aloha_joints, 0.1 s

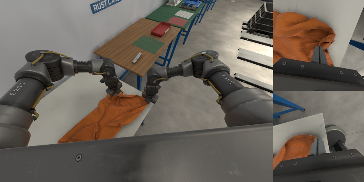R joints 74 17 -112 98 -66 -18 29, 436 -130 42, 0 0 -100, -63 -78 0, 3. L joints 80 14 -108 92 -70 -17 35, 504 114 93, 10 2 -99, 73 -68 6, 2. Torso joints 852. Base. Head -5 58. Camera 119 -6 734, 53 -5 -85, -9 -100 0
[1.388, 0.245, -1.883, 1.611, -1.217, -0.298, 0.612, 0.02, 1.297, 0.289, -1.957, 1.703, -1.146, -0.319, 0.505, 0.02, 0.852, 0.000, 0.000, 0.000, -0.088, 1.013]

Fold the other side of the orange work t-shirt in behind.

[1.369, 0.233, -1.894, 1.616, -1.232, -0.307, 0.634, 0.01, 1.297, 0.289, -1.957, 1.703, -1.146, -0.319, 0.505, 0.04, 0.852, 0.000, 0.000, 0.000, -0.088, 1.013]
